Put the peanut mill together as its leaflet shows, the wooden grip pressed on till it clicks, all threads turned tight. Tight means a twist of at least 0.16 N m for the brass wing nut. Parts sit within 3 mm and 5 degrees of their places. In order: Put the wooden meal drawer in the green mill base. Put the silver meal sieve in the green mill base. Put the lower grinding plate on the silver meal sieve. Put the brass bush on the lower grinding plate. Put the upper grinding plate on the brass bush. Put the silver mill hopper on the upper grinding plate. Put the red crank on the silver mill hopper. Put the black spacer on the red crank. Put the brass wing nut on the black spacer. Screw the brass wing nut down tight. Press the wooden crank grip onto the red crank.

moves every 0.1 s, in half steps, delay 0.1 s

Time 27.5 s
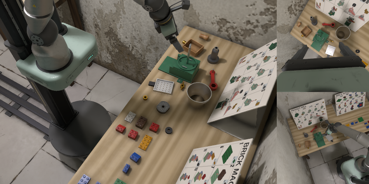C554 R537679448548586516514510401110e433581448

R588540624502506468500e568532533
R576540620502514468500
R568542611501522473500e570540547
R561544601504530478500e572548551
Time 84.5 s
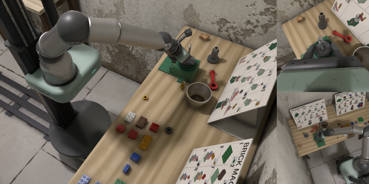C554 R553721458557575532549500413058e450629406

R500512500
R500504500
hold
hold
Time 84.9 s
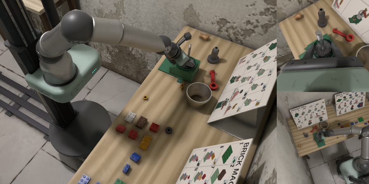C554 R552725458558575532549500413058e452629408

R500500500500500500510
R500500500500500500509
hold
hold
R492494497
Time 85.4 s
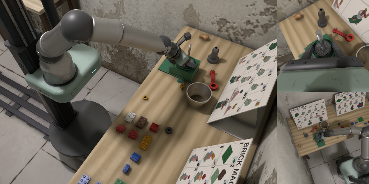C554 R552725458558575532549500413067e452629408

R483480489
R466466479500502500500
R447458464500504500500
R430464450500506500495e417466483
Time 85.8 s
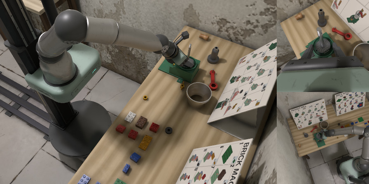C554 R548721456558575532548500412067e446627406

R423480443500508500500e413468485
R420496440500508500494
R419506437500508500500
R422510434500506500492
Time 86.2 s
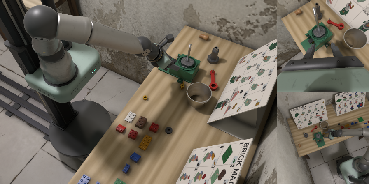C554 R532716444560575528543499410056e427620401

R426514432500506503500
R426520432500508503495
R425524437500508500500
R423528446500506500500
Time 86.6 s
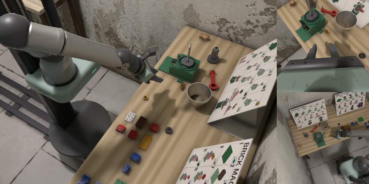C554 R514719429561576525538500407043e408621395

R423536458500508500500
R441536475500506500500
R467532487500504500500
R488524493
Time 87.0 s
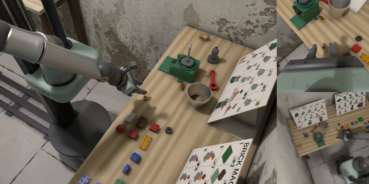C554 R499726419562575521533499406043e395622393

R497514500
R501508498
hold
hold
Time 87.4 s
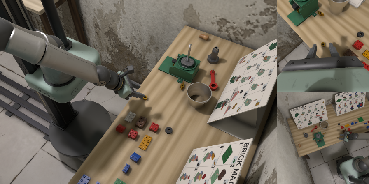C554 R497730419563575521532499405043e398621394

R500500500
hold
hold
R506514502
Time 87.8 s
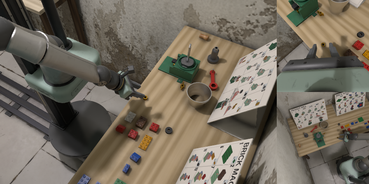C554 R497730419563575521532499405043e398621394

R514528505
R522542507e575496510
R524548508
R521540506
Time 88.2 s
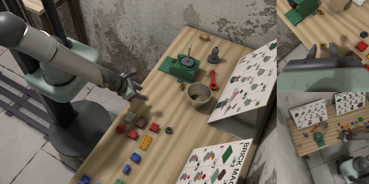C554 R500736420563575521532500405043e409620396

R512526504
R506516502
R504508501
R502504501
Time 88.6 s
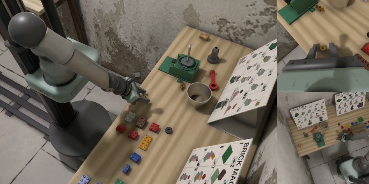C554 R503742421563575521532499405043e420621397

R500502500
hold
hold
R500500500500500500460
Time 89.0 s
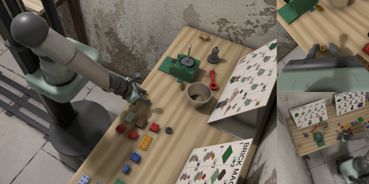C554 R503743421563575521532499405043e421622397

R500500500500500500460
R500500500500500500461
hold
R500496500
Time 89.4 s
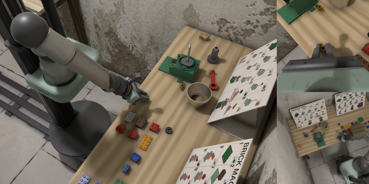C554 R503743421563575521532499405019e421622397

R502480501
R508462506500502500500
R532450515500508500500
R554442524500512500500
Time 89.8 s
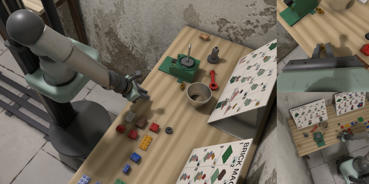C554 R504739421563575520531499405019e418620399

R565438540500514500500
R566436549500514500500
R563436556500512500500
R559436558500512500500
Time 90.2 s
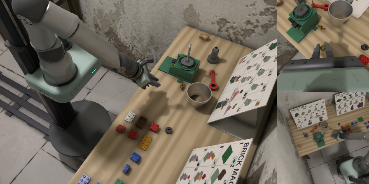C554 R518725429564575514522499402019e422611414

R557434560500512500500
R559434558500512500500e510484566
R561436555500512500500
R564436552500514497500
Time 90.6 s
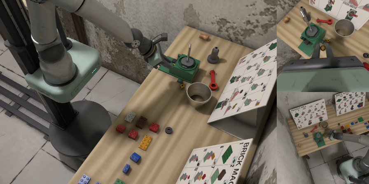C554 R531710443565576508513500401019e425606431

R562438551501514498500
R557442547500514500500
R543458533500510500500
R527472524498506499500
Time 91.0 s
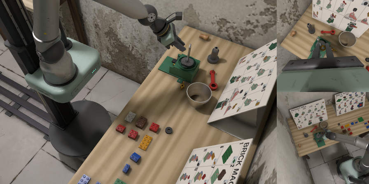C554 R544697454566576501502500400019e429606440

R514484511498504499500
R508492506500504500500
hold
R502500501
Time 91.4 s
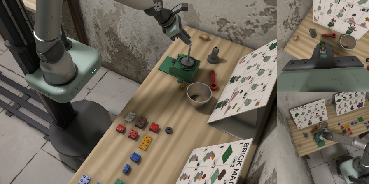C554 R549692457566575498498499400019e431606442

hold
hold
hold
R514506498
R526512500
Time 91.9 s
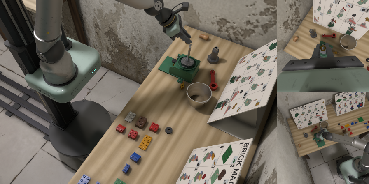C554 R549692457566575498498499400019e432606442

R521522499
R507526501
R500532500
R500536500
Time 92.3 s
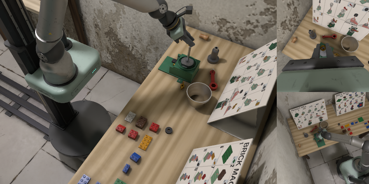C554 R553697457566575498498499400019e437609441

R500552500
R499568502
R499570502
R500566500
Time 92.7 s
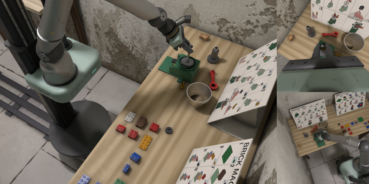C554 R553708457566575498498500400019e442611445

R500552500
R497538500499500502500e519512528
R497526498e517510475
R498520499e512506461
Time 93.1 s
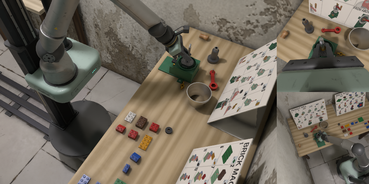C554 R553720458565576498498499400019e448614456

R498510499e508504476
R498504499501500498500e503502490
R498502499e500500497
hold
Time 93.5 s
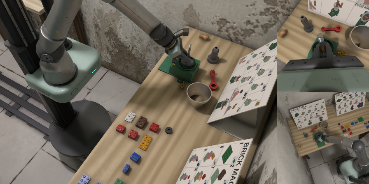C554 R553723457566575498498499400019e451615450

hold
R499500502500500500515
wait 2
R498500499
hold
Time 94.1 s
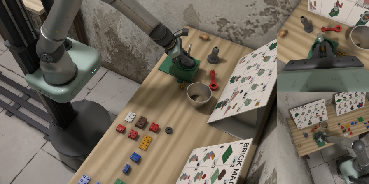C554 R553723457566575498498499400019e451615450

hold
R497496500
R486484505
R475470513
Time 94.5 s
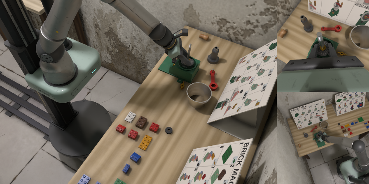C554 R552723457566575498498500400034e450614450

R465464539
R462464569501500498500
R467472591500500497500
R482480598498498496508
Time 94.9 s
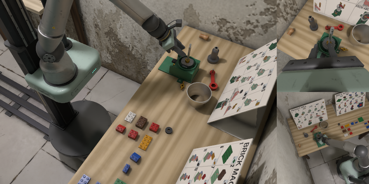C554 R545715466567575499498500400034e441610458

R508486600499498494500
R537490592501498493518
R571502565501496493500
R594510530501496493500
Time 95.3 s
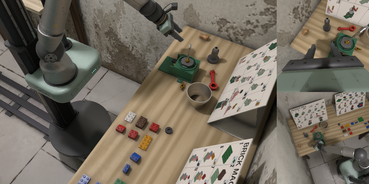C554 R546712488570572499499500400052e442610464

R598516488501498493500
R593520456
R585522437501498496500
R573522435501498496503
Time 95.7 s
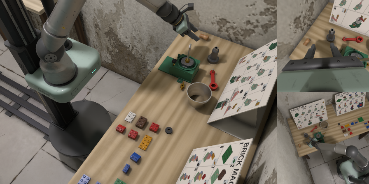C554 R567715487573569500501499400052e456619465

R552520452
R534518473500500497500
R519512489
R510506497
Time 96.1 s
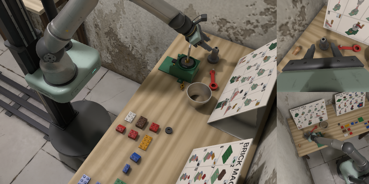C554 R579720477574567501502500400055e465626462

R504502498
R501502498
hold
hold
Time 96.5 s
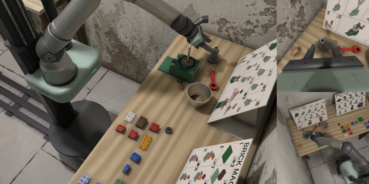C554 R580721477574567501502500400055e466627462

hold
R507512501
R517526501
R524542501500498500500
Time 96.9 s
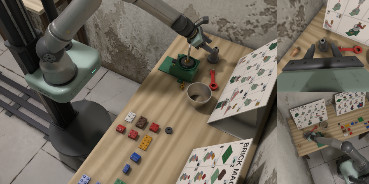C554 R581723477574567501502500400055e467628462

R529546502
R524538498
R516526499
R510514500
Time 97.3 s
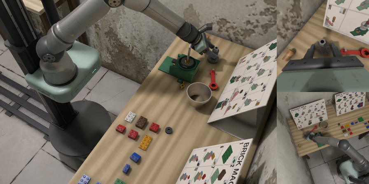C554 R587732477574567502503499400055e474635459

R506508502
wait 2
R500500500
hold
R500500500500500500460
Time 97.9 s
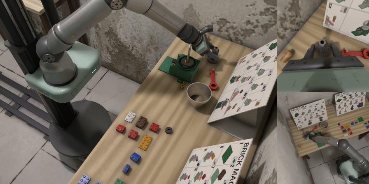C554 R588734477574567502503500400055e476637459

R500500500500500500460
R500500500500500500460
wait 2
R500500500500500500470
R500498500
R497482500
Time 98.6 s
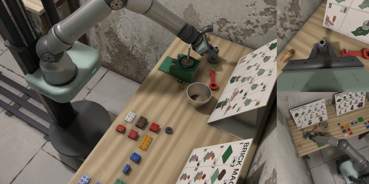C554 R588734477574567502503500400031e476637459

R491462505500498500500
R467442520500496500500
R441432527500494500500
R430422519500492497500
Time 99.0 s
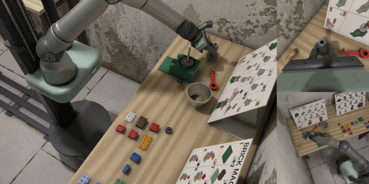C554 R584727479574567503504500400031e471632462

R432424506500492497500e426436501
R451440498500494500500e437454519
R471460498500496500500e455476541
R482468491e461486561
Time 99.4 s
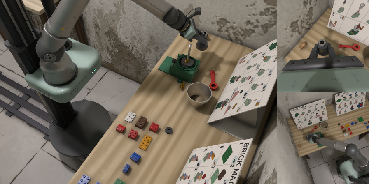C554 R570712481574567507510500400031e456619463

R481464495500498500500e464486546
R479462494e467484520
R477462487498498499500e465482509
R465440483500496497500e446474504
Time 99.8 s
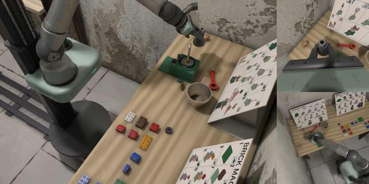C554 R566706480573568508511500401031e448615473

R452418473501494498500
R447414461500492500500
R447424451500492500500
R453444436501492498500
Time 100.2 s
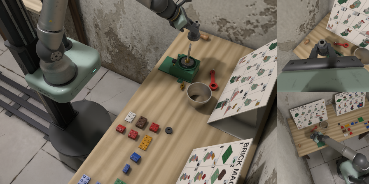C554 R556690474573567512516500401031e433609471

R462464428500490497500
R477486439498492499500
R489498461500496500500
R496504479500498500500
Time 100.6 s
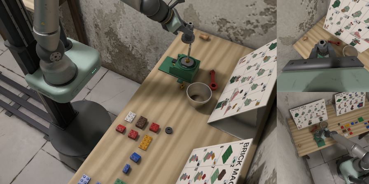C554 R548682460573567517523500403031e424604461

R497502488
R499500494
R500498497
hold
